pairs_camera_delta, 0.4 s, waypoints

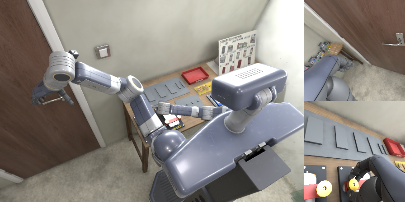R 58 74 1207, -4 60 80, 13 -79 60, 20, tips 13 30 124, 25 63 125, 6 66 126, -10 43 56, -22 42 51. L -370 -3 675, -4 60 80, 98 17 -8, 96, tips 15 12 123, 21 -106 124, 4 -106 125, -13 -107 122, -28 -104 102. Base. Camera 1919, 4 -60 -80

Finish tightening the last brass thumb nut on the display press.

R: position x=+0 y=+0 z=+0 rotation rx=+0.0 ry=+0.2 rz=+0.2 grip=+17 thumb thumb_x=+2 thumb_y=-11 thumb_z=+0 index index_x=+0 index_y=+12 index_z=+0 middle middle_x=+1 middle_y=+10 middle_z=-1 ring ring_x=+0 ring_y=+0 ring_z=+3 little little_x=+0 little_y=-1 little_z=+4 | L: position x=+0 y=+0 z=+0 | base forward=+0 left=+0 turn_left=+0.0
